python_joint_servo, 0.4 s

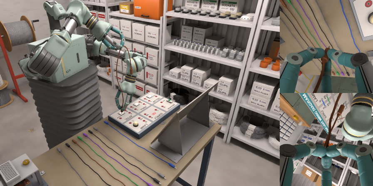R joints 110 27 -58 115 -142 121 105, 488 -42 537, 68 33 -65, -49 87 -6, 0, tips 0 -9 134, 7 4 133, -6 4 134. L joints 74 16 -68 94 -125 104 119, 478 -55 202, -10 -41 -91, 20 88 -43, 7, tips 0 10 145, 11 -6 146, -11 -6 146. Torso joints 448. Base. Camera 1012 -833 841, -41 76 -50, 88 47 -1
right.servo_j([1.921, 0.466, -1.007, 2.011, -2.481, 2.110, 1.840])
right.gripper.move(0.000)
right.move_thumb(0.000, -0.009, 0.134)
right.move_index(0.007, 0.004, 0.133)
right.move_middle(-0.006, 0.004, 0.134)
left.servo_j([1.299, 0.280, -1.183, 1.640, -2.179, 1.817, 2.071])
left.gripper.move(0.007)
left.move_thumb(0.000, 0.010, 0.145)
left.move_index(0.011, -0.006, 0.146)
left.move_middle(-0.011, -0.006, 0.146)
torso.move(0.448)
base.move(0.000, 0.000, 0.000)

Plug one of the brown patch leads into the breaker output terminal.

right.servo_j([1.859, 0.313, -1.050, 1.887, -2.513, 2.018, 1.824])
right.move_thumb(0.000, -0.002, 0.129)
right.move_index(-0.002, -0.002, 0.127)
right.move_middle(0.004, -0.002, 0.127)
left.servo_j([1.303, 0.510, -1.165, 1.708, -2.132, 1.847, 1.993])
left.gripper.move(0.009)
left.move_thumb(0.000, -0.007, 0.135)
left.move_index(-0.013, 0.007, 0.129)
left.move_middle(0.013, 0.007, 0.129)
